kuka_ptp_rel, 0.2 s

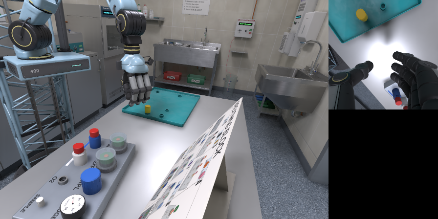R joints -37 31 -30 113 22 39 4, 652 130 146, 5 -1 -100, 98 -17 5, 44, tips 0 -37 176, 30 31 178, 0 30 178, -30 31 178. Torso joints 551. Base. Camera 1180 -348 439, -55 72 -43, 77 63 6

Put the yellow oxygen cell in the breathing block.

PTP_REL {A1 -3.63, A2 -0.92, A3 2.10, A4 0.79, A5 -1.67, A6 -1.02, A7 -1.11}
GRIP(36.3)
SET_thumb({thumb_x 0.0, thumb_y 3.5, thumb_z -0.5})
SET_index({index_x 0.0, index_y -3.1, index_z -1.0})
SET_middle({middle_x 0.0, middle_y -1.8, middle_z -0.6})
SET_ring({ring_x 0.0, ring_y -2.2, ring_z -0.5})
